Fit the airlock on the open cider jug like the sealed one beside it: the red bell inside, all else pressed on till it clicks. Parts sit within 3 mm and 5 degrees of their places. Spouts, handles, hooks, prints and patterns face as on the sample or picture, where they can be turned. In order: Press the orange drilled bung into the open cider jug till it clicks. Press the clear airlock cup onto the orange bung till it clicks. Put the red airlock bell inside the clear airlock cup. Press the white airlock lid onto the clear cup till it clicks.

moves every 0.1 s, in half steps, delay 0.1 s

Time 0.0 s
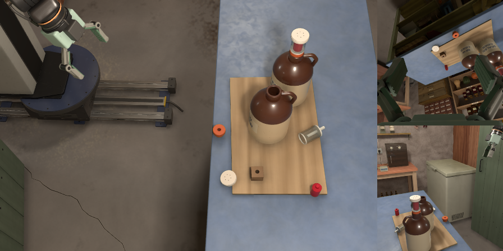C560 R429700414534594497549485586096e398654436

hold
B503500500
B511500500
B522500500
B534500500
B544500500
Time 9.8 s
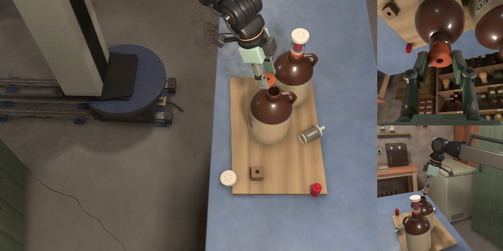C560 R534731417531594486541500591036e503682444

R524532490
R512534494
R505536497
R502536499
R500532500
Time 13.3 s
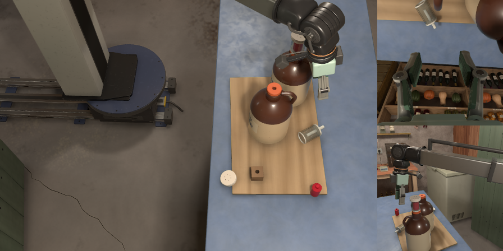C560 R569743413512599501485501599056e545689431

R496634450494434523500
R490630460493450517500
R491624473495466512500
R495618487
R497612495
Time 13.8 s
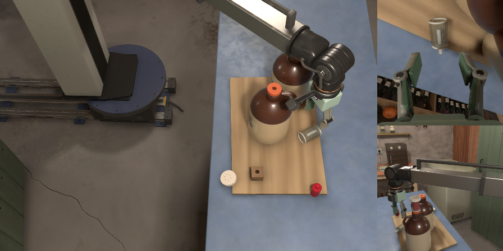C560 R568768406500600500454500589056e551711424

R499600498
R500586500
R500568500
R500552500
R500532500
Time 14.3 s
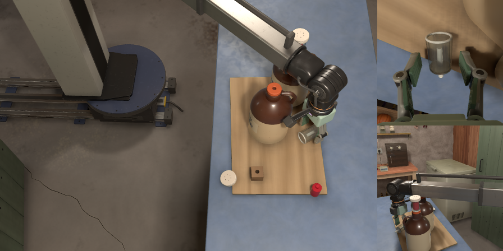C560 R568784406500600500453500588056e551726424

hold
hold
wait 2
R500500500500500500460
R500500500500500500460
R500500500500500500460
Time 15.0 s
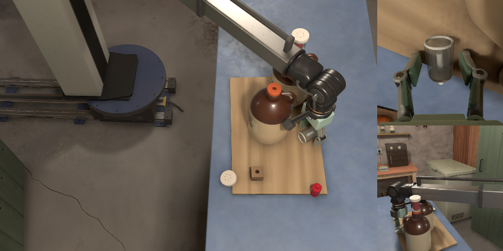C560 R568786406500600500453500588054e551727424

R500500500500500500460
R500500500500500500463
hold
R500498500
R500488500
R500474500
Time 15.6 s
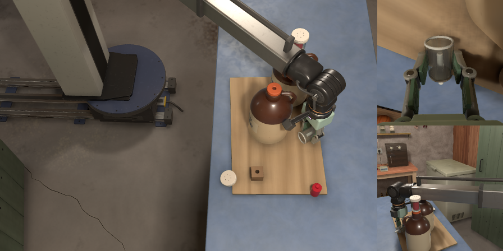C560 R568786406500600500453500588035e551727424

R500450496497494504500
R499428489495486507500
R500404473490470516500
R498388461485456524500
R500374448477444530500
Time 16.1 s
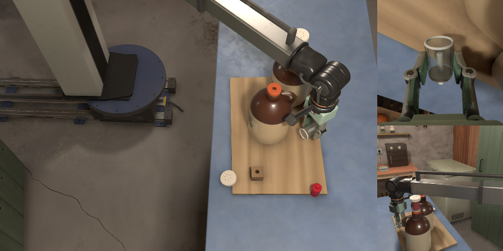C560 R568774404496600497445501584035e554715423

R499362442471436531500
R499354437465430532500
R497350434461428529500
R499350433459428526500
R501350434457428520500
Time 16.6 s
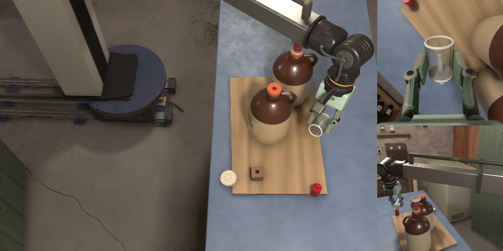C560 R568748392483594472415501553035e560694426

R502348438452426516500
R496354445447426514500
R485368467438430510500
R471392492430434505500
R453426531423444500500
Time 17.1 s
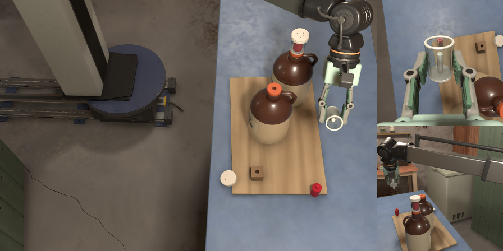C560 R567720382496577437400501507035e549680437

R438460566419454495500
R427496597418466491500
R421520616421476487500
R422536622426482484500
R423540621433484483500
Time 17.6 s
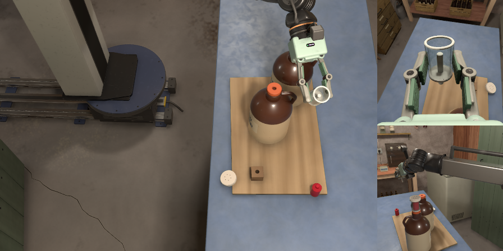C560 R555715395518535408402500480035e524700468

R429542610445486486500
R433538592456490489500
R441532565471494492500
R453524540
R470516520
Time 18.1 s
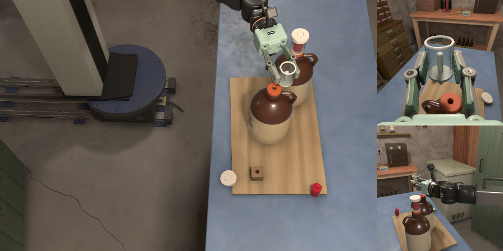C560 R541722414527502404404500473035e507721486

hold
hold
hold
R498500501
hold
hold
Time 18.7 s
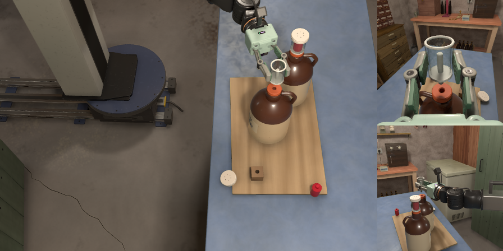C560 R538723416527500404404500473035e505722487

hold
R500508500
R500518500
R498528501
R497532499
R499534498
R500534500
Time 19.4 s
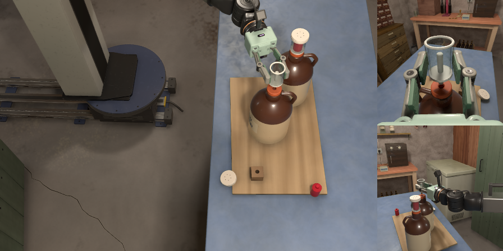C560 R538727416527500404404500473035e504726487

R500534500
R500534500
R500532500
R500530500
R500526500
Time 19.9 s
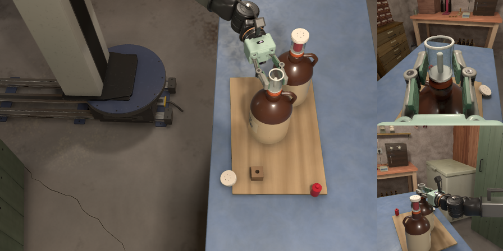C560 R538733416527499404404500473035e505731487

R500530500
R500530500
hold
hold
hold
R500520500
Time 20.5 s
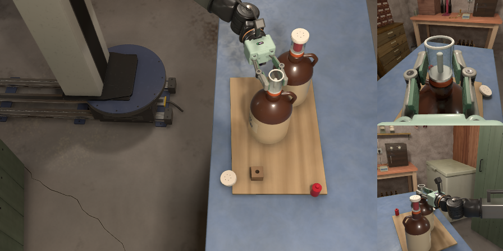C560 R538734416527499404404500473035e505732487

R500512500
R500506500
R500502500502500499515
R500500500
hold
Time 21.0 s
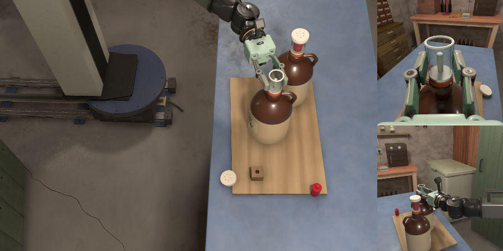C560 R538734416527500404404500473042e505731487

hold
hold
hold
R500498500
R498488505
R497474511
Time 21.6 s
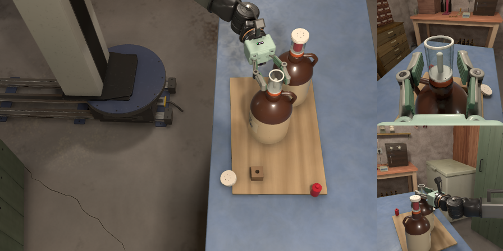C560 R538734416527500404404500473051e505730487

R491452518501498502500
R488432520504498503500
R484420504509492504500
R481422481514488506500
R481436451520484508500
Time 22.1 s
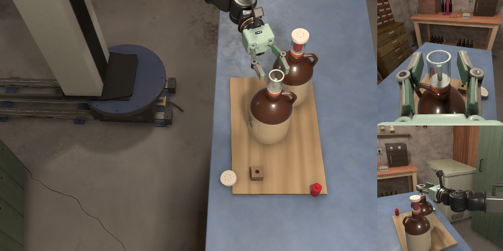C560 R537723418529503404404500471051e501718489

R484454431524480508500
R487468419525478509500
R496486419528476510500
R505502423528474515500
R517518428531472516500
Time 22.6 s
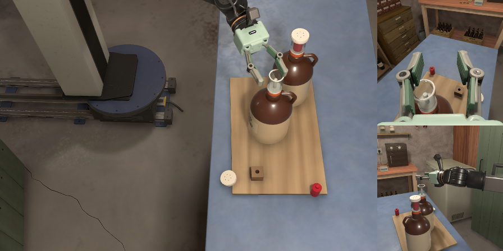C560 R534716405540521411409500459051e494704472

R525530431532470517478
R541554427540464524500
R556576421545456530500
R570596414550450539500
R575606411551444546500
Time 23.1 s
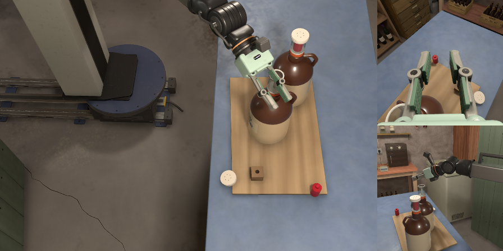C560 R540725390552548429420499441029e496699447

R577608410549444551500
R574608409548444554500
R572610413542448555500
R564610419536452551500
R553610436526464541500
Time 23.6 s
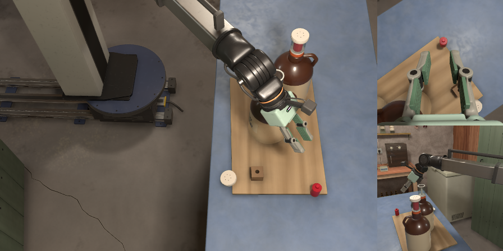C560 R554746372548582468446499416029e515701408

R541606454518474529500
R529590474
R519570485
R510542493
hold
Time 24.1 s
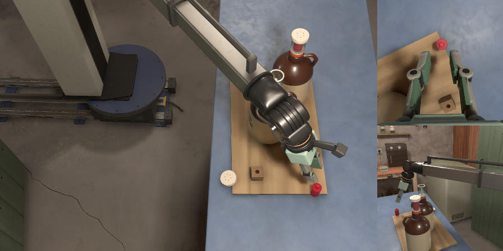C560 R561764365537591483459500409029e526712395

hold
R500504500
hold
hold
R505512497
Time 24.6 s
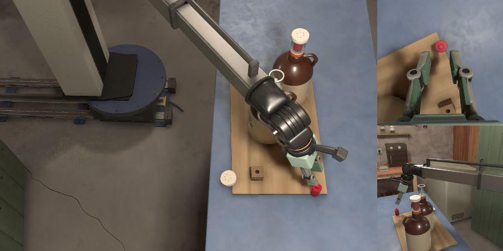C560 R561765365537591483459500409029e526713395

R510526493
R517544489
R522556486
R523554488
R519548490
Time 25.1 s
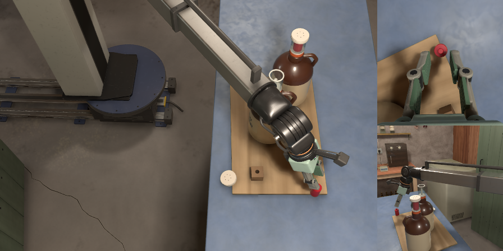C560 R564772363537591483459500409029e529720393

R513532495
R505518497
hold
hold
R500500500
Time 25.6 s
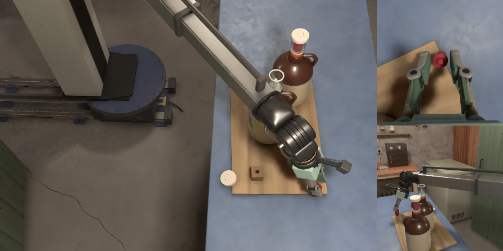C560 R566777362537591483459500409029e530724392

hold
R500500500500500500471
hold
hold
hold
R500498500
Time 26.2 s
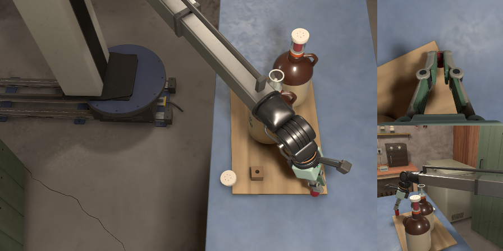C560 R566777362537591483459500409008e530724392

R500486500
R501470502
R497444506
R494420514500504500500
R486394530500508500500
